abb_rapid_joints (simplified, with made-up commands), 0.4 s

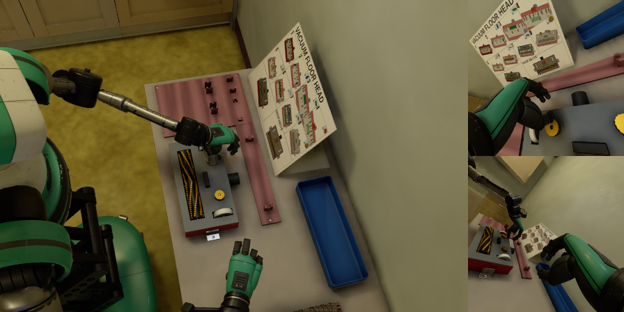R joints 6 54 -10 98 127 -50 -81, 477 -222 953, 32 56 -77, 36 68 64, 23, tips 15 28 125, 24 66 126, 6 66 125, -10 41 66, -21 39 60. L joints 32 27 -47 96 6 -76 64, 533 126 826, 3 -4 -100, -96 -29 -2, 27, tips 16 -31 122, 23 -73 126, 7 -73 125, -10 -40 66, -21 -39 59. Torso joints 309. Base. Camera 295 -560 2171, 17 44 -88, 96 -27 5
T_ROB_R: MoveAbsJ [6.1,54.0,-9.7,97.9,127.0,-50.1,-80.6], v10, fine, tool0;
T_ROB_R: g_MoveTo 23.2;
T_ROB_R: Set_thumb [14.8,27.7,124.5];
T_ROB_R: Set_index [24.2,66.0,125.5];
T_ROB_R: Set_middle [6.4,65.8,125.1];
T_ROB_R: Set_ring [-10.2,40.7,66.2];
T_ROB_R: Set_little [-21.1,38.9,59.9];
T_ROB_L: MoveAbsJ [31.9,27.0,-46.7,96.2,6.2,-76.4,64.4], v10, fine, tool0;
T_ROB_L: g_MoveTo 27.3;
T_ROB_L: Set_thumb [15.8,-30.5,122.4];
T_ROB_L: Set_index [23.5,-72.9,125.8];
T_ROB_L: Set_middle [6.6,-72.8,125.1];
T_ROB_L: Set_ring [-10.0,-40.5,65.8];
T_ROB_L: Set_little [-21.1,-39.3,59.4];
Set_torso [309.5];
Set_base [0.0,0.0,0.0];

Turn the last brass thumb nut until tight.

T_ROB_R: MoveAbsJ [6.0,54.0,-9.7,98.1,127.0,-50.0,-80.6], v10, fine, tool0;
T_ROB_R: g_MoveTo 23.3;
T_ROB_R: Set_thumb [14.7,27.9,124.5];
T_ROB_R: Set_middle [6.4,65.7,125.0];
T_ROB_R: Set_ring [-10.2,40.7,66.3];
T_ROB_R: Set_little [-21.5,38.7,59.8];
T_ROB_L: MoveAbsJ [29.9,26.9,-47.6,99.4,4.2,-78.4,66.3], v60, fine, tool0;
T_ROB_L: g_MoveTo 37.7;
T_ROB_L: Set_thumb [18.1,-19.1,124.8];
T_ROB_L: Set_index [23.5,-72.8,125.8];
T_ROB_L: Set_ring [-10.0,-40.0,66.2];
T_ROB_L: Set_little [-20.7,-39.0,59.3];
Set_base [-0.2,-0.2,0.0];
